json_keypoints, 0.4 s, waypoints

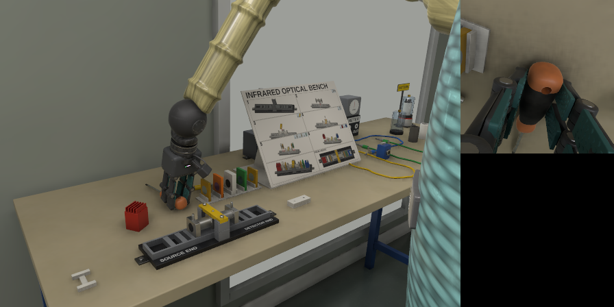R 727 -406 28, 28 -13 -95, 40 92 -1, 32. Camera 213 299 433, 43 -85 -32, -89 -45 0
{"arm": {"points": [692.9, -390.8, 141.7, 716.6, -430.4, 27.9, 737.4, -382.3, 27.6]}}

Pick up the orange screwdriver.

{"arm": {"points": [695.3, -388.4, 166.0, 725.6, -413.3, 52.2, 733.5, -395.0, 52.0]}}
